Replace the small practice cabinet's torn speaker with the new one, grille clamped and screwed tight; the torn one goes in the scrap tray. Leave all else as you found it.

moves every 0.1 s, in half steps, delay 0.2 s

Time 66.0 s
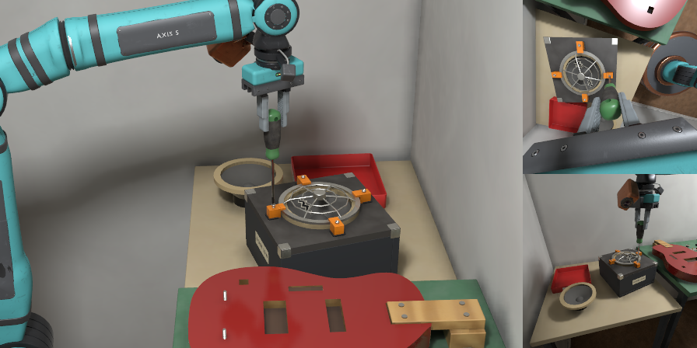C528 R502681629499600500410499456031

R496498501500644500500
R497498500500644500500
R497498500500644500500
R496496501499644498500
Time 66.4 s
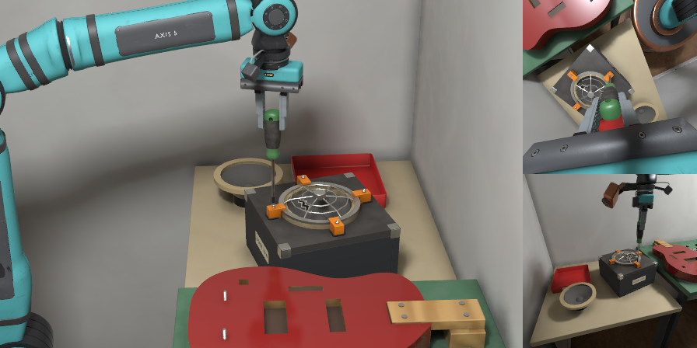C528 R502681629500600500405500532031

R497496502499644498500
R497496502499644498500
R497498502500638500500
R497504500500602500500
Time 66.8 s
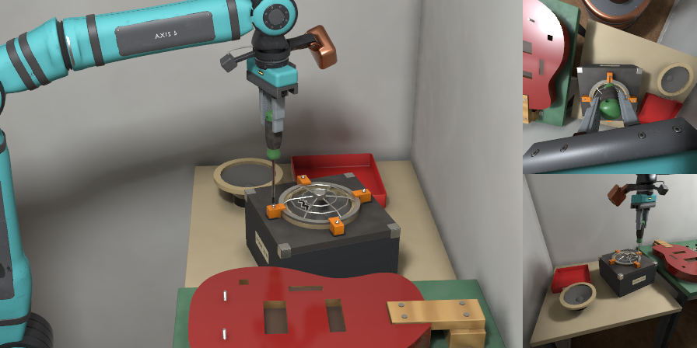C528 R501681629500600500455500589031

R497510500500552500500
R497510500499480498500
R497506500499420498500
R497502500500378500500
